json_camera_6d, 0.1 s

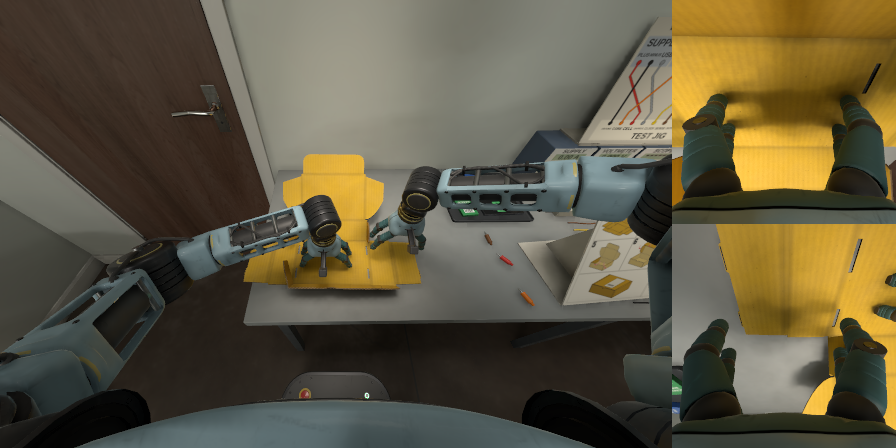R 170 46 626, 0 51 86, -100 -1 1, 112, tips 18 -66 131, 19 66 131, -19 67 131, -19 -66 131. L -29 98 643, 0 51 86, -100 -1 1, 112, tips 18 66 131, 19 -67 131, -19 -67 131, -19 66 131. Base. Head 0 52. Camera 1353, 0 -62 -79
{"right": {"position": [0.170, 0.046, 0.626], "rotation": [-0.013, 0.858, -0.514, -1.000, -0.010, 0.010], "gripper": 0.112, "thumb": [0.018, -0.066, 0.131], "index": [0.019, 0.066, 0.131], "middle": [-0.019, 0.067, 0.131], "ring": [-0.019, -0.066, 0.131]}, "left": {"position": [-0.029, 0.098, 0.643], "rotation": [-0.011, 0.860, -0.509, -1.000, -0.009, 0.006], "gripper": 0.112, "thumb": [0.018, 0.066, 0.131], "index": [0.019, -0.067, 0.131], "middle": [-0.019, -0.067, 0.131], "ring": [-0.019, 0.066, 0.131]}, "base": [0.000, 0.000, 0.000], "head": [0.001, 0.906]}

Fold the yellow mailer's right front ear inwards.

{"right": {"position": [0.206, 0.082, 0.602], "rotation": [-0.013, 0.831, -0.557, -1.000, -0.005, 0.016], "gripper": 0.112, "thumb": [0.018, -0.066, 0.131], "index": [0.019, 0.066, 0.131], "middle": [-0.019, 0.066, 0.131], "ring": [-0.019, -0.066, 0.131]}, "left": {"position": [-0.031, 0.104, 0.651], "rotation": [-0.013, 0.864, -0.503, -1.000, -0.011, 0.007], "gripper": 0.103, "thumb": [0.018, 0.060, 0.134], "index": [0.019, -0.060, 0.134], "middle": [-0.019, -0.066, 0.131], "ring": [-0.019, 0.066, 0.131]}, "base": [0.000, 0.000, 0.000], "head": [0.003, 0.906]}
